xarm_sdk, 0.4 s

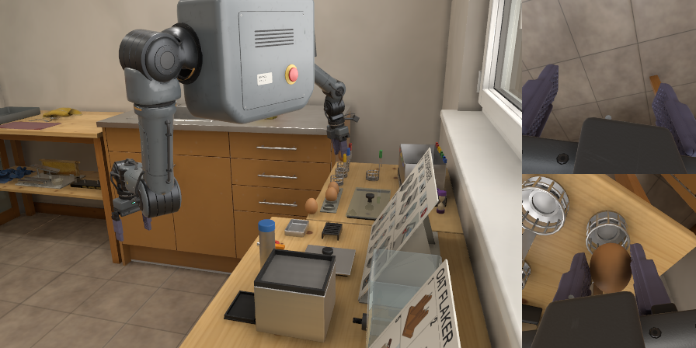R 235 -788 83, -7 -17 -98, 92 -38 0, 41. L 450 111 -13, 0 0 -100, 0 -100 0, 94. Base. Camera -783 802 613, 65 -69 -31, -74 -68 -4
right.set_servo_cartesian([234.9, -787.9, 82.8, 179.8, 10.4, 67.3])
right.set_gripper_position(369)
left.set_servo_cartesian([449.9, 110.8, -12.6, 180.0, 0.0, 0.0])
left.set_gripper_position(850)
base.move(0.0, 0.0, 0.0)

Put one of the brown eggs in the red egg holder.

right.set_servo_cartesian([234.4, -787.8, 58.9, 179.8, 10.4, 67.4])
right.set_gripper_position(332)
left.set_servo_cartesian([449.9, 110.7, -12.6, 180.0, 0.0, 0.0])
base.move(-0.1, 0.0, 0.0)
